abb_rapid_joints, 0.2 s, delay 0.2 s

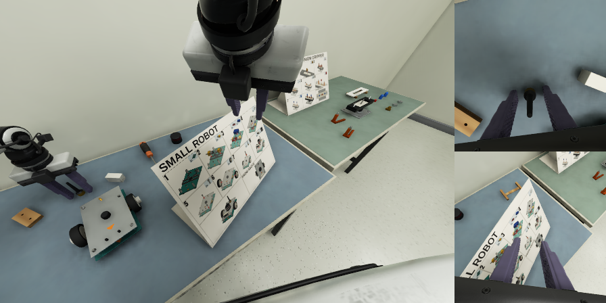R joints 139 22 -100 114 -76 96 115, 417 -116 1202, 50 -28 -82, -50 -87 0, 38. L joints 91 53 -113 62 -78 71 23, 537 461 864, 0 0 -100, 27 -96 0, 48. Torso joints 399. Base. Camera 149 -16 1369, 68 -14 -72, -20 -98 0
T_ROB_R: MoveAbsJ [139.0,22.1,-100.5,114.3,-76.5,96.5,114.7], vmax, fine, tool0;
T_ROB_R: g_MoveTo 37.6;
T_ROB_L: MoveAbsJ [91.1,52.7,-113.4,61.9,-78.5,70.6,22.9], vmax, fine, tool0;
T_ROB_L: g_MoveTo 47.6;
Set_torso [398.6];
Set_base [0.0,0.0,0.0];

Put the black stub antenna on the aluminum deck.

T_ROB_L: MoveAbsJ [91.1,52.7,-113.3,61.9,-78.5,70.5,22.9], vmax, fine, tool0;
T_ROB_L: g_MoveTo 7.6;
